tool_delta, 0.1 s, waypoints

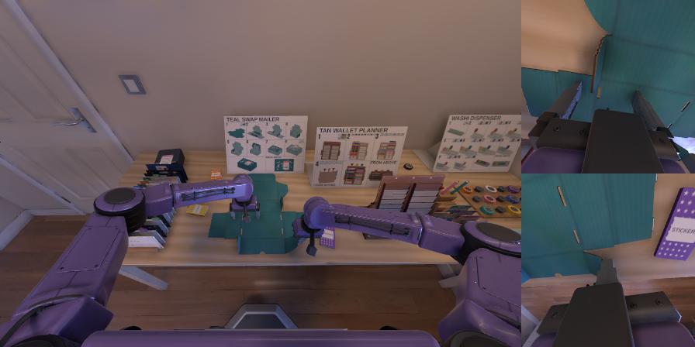R 150 668 263, -11 99 0, 99 11 1, 0. L -67 698 384, 0 100 1, 100 0 1, 94. Base. Head 0 48. Camera 713, 0 74 67, 100 0 0

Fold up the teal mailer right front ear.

R501463491517500500500 L500500512500499499501 B500500500 E500500
